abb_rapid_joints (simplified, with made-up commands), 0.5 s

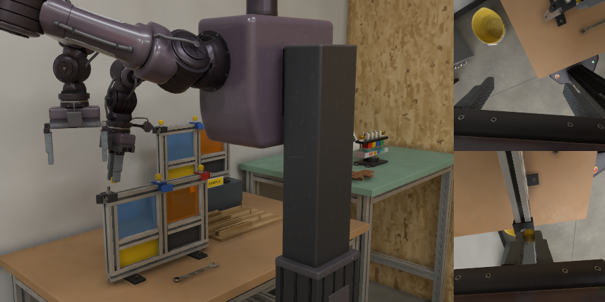R joints 97 -9 -105 74 -67 12 88, 448 160 1029, 0 17 -99, -100 6 1, 16. L joints 148 68 -141 130 -81 17 -66, 363 307 1115, 0 0 -100, -50 -87 0, 110. Torso joints 838. Base. Camera -686 856 1344, 70 -69 -19, -71 -71 -1
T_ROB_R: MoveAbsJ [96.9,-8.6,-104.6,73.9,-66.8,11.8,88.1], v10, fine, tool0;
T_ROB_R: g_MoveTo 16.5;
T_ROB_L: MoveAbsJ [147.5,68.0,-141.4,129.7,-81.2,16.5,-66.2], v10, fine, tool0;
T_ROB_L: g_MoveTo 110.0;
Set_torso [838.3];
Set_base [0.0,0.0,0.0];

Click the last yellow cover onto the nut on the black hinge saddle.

T_ROB_R: MoveAbsJ [96.5,-14.3,-105.7,66.5,-66.3,14.2,83.7], v60, fine, tool0;
T_ROB_R: g_MoveTo 0.4;
T_ROB_L: MoveAbsJ [147.5,68.0,-141.4,129.7,-81.2,16.6,-66.1], v10, fine, tool0;
